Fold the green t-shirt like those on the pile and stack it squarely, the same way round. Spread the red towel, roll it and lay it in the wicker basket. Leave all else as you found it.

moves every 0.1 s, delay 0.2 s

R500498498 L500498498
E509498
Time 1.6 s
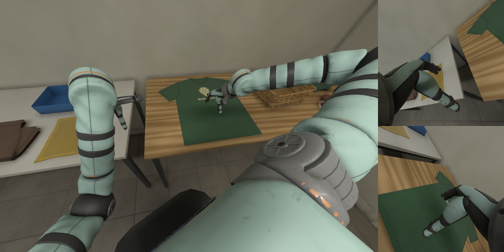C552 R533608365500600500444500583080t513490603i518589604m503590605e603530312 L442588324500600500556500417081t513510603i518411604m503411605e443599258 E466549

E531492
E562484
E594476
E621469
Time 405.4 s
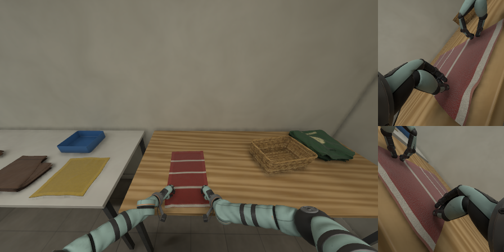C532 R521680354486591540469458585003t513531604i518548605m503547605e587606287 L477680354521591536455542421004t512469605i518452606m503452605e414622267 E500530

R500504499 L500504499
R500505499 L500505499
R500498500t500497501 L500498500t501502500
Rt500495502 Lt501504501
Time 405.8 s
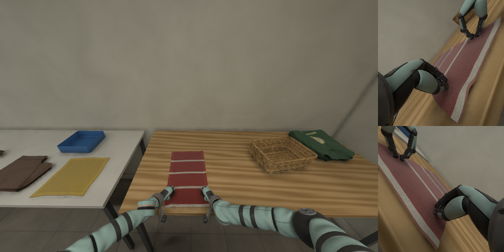C531 R522682355486591540469458585001t513534603i518548605m503547605e586608287 L477682355521591537455542421002t512466604i518452606m503452605e416623268 E500530

Rt500495502 Lt501504501
hold
Rt499496501
Lt500503501
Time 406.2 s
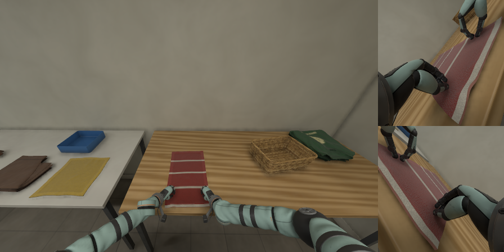C532 R521682354486591539469458585002t513532604i518548605m503547605e586607287 L477681355521591536455542421003t513468604i518452606m503452605e416622267 E500530

Rt499495501
L500500499
R500500498 Lt500503501
Rt499494501 L500501499
Lt500504501
hold
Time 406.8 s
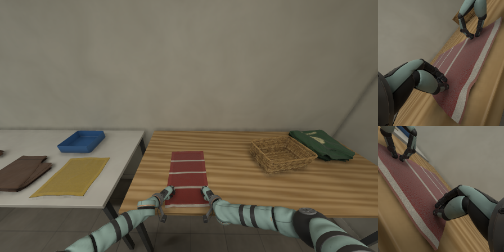C532 R521682354486591540469458585002t513532604i518548605m503547605e586607287 L477681355521591536455542421003t513468604i518452606m503452605e416623267 E500530

Lt500505501
Rt500494502
Lt500506501
Rt500493502
hold
R501501498 L500500498t499506502
R501500494 L500501494t499507502
R500500490 L499501491t500507502
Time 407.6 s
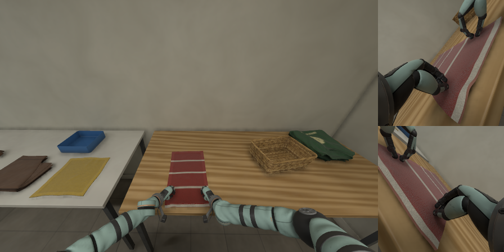C531 R521682354486591540469458585003t513532604i518548605m503547605e586607287 L477682355521591536455542421003t513468604i518452606m503452605e416623268 E500530

R500500488t500492501 L499500489
R500500487 L500500489t501509502
R500500488 L500500490
R500500488 L500500490t501509502
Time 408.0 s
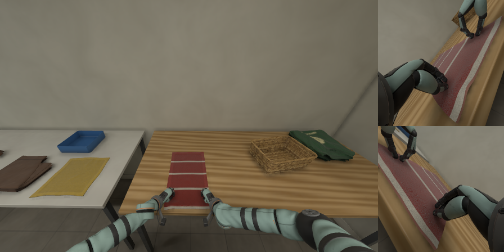C532 R521681351486591540469458585003t513531604i518548605m503547605e588607286 L477682351521591536455542421002t512467604i518452606m503452605e414624265 E500530

R500500489t500493502 L500501490
R500500489 L500501490
R501500488 L500500490t501509502
R501500488 L500500490
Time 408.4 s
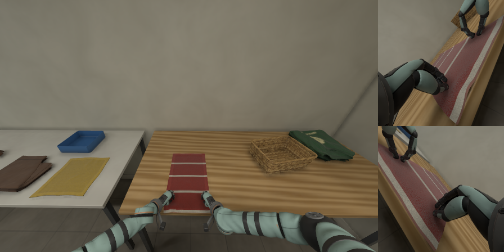C532 R521681346486591540469458585004t512531604i518548605m503547605e590608285 L477682347521591536455542421003t512468604i518452606m503452605e413625261 E500530

R500500488 L500500490t501509502
R500501489 L500500490
R500501488 L500500490t501509502
R500500490t501494501 L500500491
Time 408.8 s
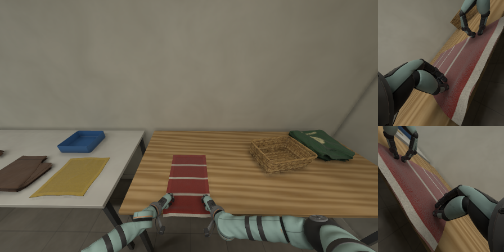C532 R521681342486591540469458585004t512530605i518548605m503547605e592608283 L477681343521591536455542421004t513469604i518452606m503452605e412626258 E500530

R500500494
hold
hold
Lt501507502
